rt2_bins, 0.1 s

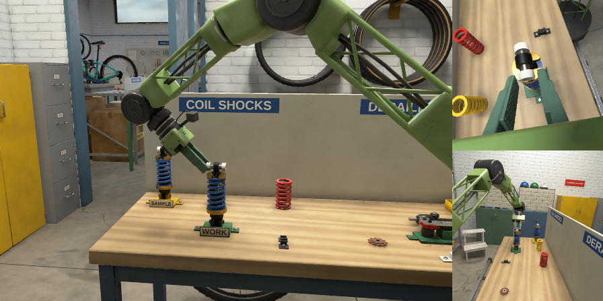R 819 183 174, -52 -47 -71, -67 75 0, 30. Base. Camera 86 773 429, 73 -65 -21, -67 -75 0

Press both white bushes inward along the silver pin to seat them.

0 130 130 132 128 128 128 168 128 128 128
